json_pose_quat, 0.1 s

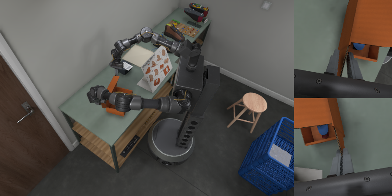R 646 -95 191, -3 31 -95, 100 -5 -5, 2. L 659 201 183, -8 -49 -87, -100 4 7, 19. Base. Camera 194 1020 1443, 8 -59 -80, -97 -22 6
{"right": {"position": [0.646, -0.095, 0.191], "rotation": [0.124, -0.719, -0.677, -0.097], "gripper": 0.002}, "left": {"position": [0.659, 0.201, 0.183], "rotation": [0.208, 0.674, -0.691, 0.154], "gripper": 0.019}, "base": [0.000, 0.000, 0.000]}

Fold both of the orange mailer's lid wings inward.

{"right": {"position": [0.646, -0.096, 0.190], "rotation": [0.123, -0.719, -0.677, -0.096], "gripper": 0.000}, "left": {"position": [0.661, 0.228, 0.189], "rotation": [0.153, 0.680, -0.709, 0.107]}}
